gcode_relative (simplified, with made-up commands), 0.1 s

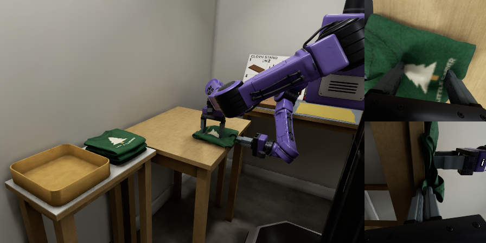R 357 -44 721, 99 -10 -3, 5 17 98, 6. L 477 -2 743, 0 0 -100, 100 -1 0, 80. Base. Camera 127 920 1149, 46 -82 -34, -87 -50 4

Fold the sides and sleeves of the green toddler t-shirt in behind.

T1 G91 G1 X-0.2 Y0.0 Z2.4 A-2.2 B0.1 C0.0 S6.3
T2 G91 G1 X0.0 Y0.0 Z0.0 A0.0 B0.0 C0.0 S80.0
